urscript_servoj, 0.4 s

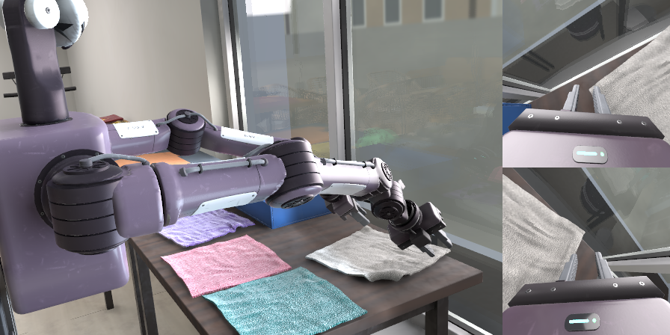R joints 89 1 -123 34 -34 -5 -97, 826 -97 49, 72 0 -70, 55 -61 57, 34. L joints 91 11 -122 40 -33 -3 -83, 823 167 45, 69 0 -72, -39 -84 -37, 26. Torso joints 650. Base. Camera -5 -877 544, 42 87 -25, 89 -45 -8
servoj([1.5577, 0.0217, -2.1543, 0.5881, -0.5992, -0.0793, -1.6995]) # right
rq_move(177) # right
servoj([1.5804, 0.1926, -2.1250, 0.6990, -0.5811, -0.0572, -1.4421]) # left
rq_move(195) # left
set_torso([0.650])
set_base([0.000, 0.000, 0.0000])

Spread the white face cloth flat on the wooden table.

servoj([1.6642, 0.1009, -2.1053, 0.7426, -0.7036, -0.0790, -1.6560]) # right
servoj([1.6707, 0.2557, -2.0830, 0.8080, -0.6784, -0.0523, -1.4029]) # left
rq_move(185) # left
set_base([0.000, 0.000, -0.0001])
